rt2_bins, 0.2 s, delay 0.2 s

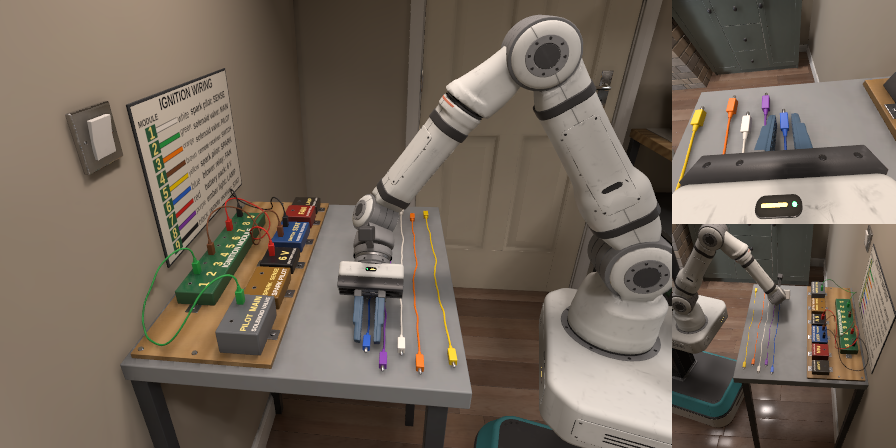R 457 273 865, -20 80 -57, 97 25 1, 21. Base. Camera 279 785 1350, 36 -81 -46, -92 -39 -4

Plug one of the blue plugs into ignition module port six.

0 128 128 128 128 128 128 254 128 128 128
